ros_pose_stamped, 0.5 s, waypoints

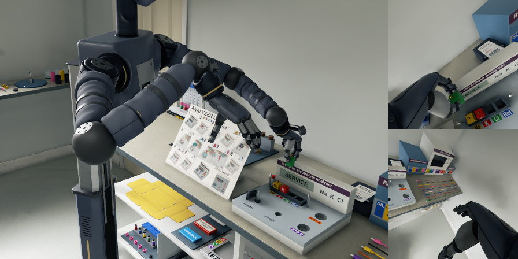R 486 -256 459, 0 0 -100, 100 0 0, 96, tips 15 -12 123, 21 106 124, 4 106 125, -13 107 122, -28 104 102. L 603 260 195, 0 1 -100, -48 -88 -1, 17, tips 15 -31 124, 24 -62 125, 6 -63 125, -10 -43 56, -22 -41 51. Base. Camera 692 -1199 894, -29 87 -39, 94 33 3
right_pose: {position: {x: 0.4858, y: -0.2559, z: 0.4588}, orientation: {x: 0.708, y: 0.707, z: 0.000, w: 0.000}}
right_gripper: {position: 0.0960}
right_thumb: {thumb_x: 0.0149, thumb_y: -0.0120, thumb_z: 0.1231}
right_index: {index_x: 0.0211, index_y: 0.1056, index_z: 0.1242}
right_middle: {middle_x: 0.0040, middle_y: 0.1063, middle_z: 0.1253}
right_ring: {ring_x: -0.0125, ring_y: 0.1067, ring_z: 0.1216}
right_little: {little_x: -0.0282, little_y: 0.1044, little_z: 0.1022}
left_pose: {position: {x: 0.6030, y: 0.2605, z: 0.1949}, orientation: {x: -0.969, y: 0.248, z: 0.000, w: 0.006}}
left_gripper: {position: 0.0167}
left_thumb: {thumb_x: 0.0149, thumb_y: -0.0307, thumb_z: 0.1241}
left_index: {index_x: 0.0238, index_y: -0.0620, index_z: 0.1252}
left_middle: {middle_x: 0.0059, middle_y: -0.0628, middle_z: 0.1248}
left_ring: {ring_x: -0.0103, ring_y: -0.0428, ring_z: 0.0556}
left_little: {little_x: -0.0219, little_y: -0.0413, little_z: 0.0507}
base: {forward: 0.0000, left: 0.0000, turn_left: 0.000}

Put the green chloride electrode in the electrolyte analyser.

right_pose: {position: {x: 0.4859, y: -0.2558, z: 0.4587}, orientation: {x: 0.707, y: 0.707, z: 0.000, w: 0.000}}
left_pose: {position: {x: 0.6281, y: 0.2067, z: 0.1163}, orientation: {x: -0.969, y: 0.249, z: -0.002, w: 0.006}}
left_gripper: {position: 0.0018}
left_thumb: {thumb_x: 0.0166, thumb_y: -0.0507, thumb_z: 0.1172}
left_index: {index_x: 0.0220, index_y: -0.0507, index_z: 0.1213}
left_middle: {middle_x: 0.0059, middle_y: -0.0535, middle_z: 0.1207}
left_ring: {ring_x: -0.0106, ring_y: -0.0422, ring_z: 0.0560}
left_little: {little_x: -0.0215, little_y: -0.0413, little_z: 0.0508}
base: {forward: 0.0000, left: 0.0000, turn_left: -0.001}
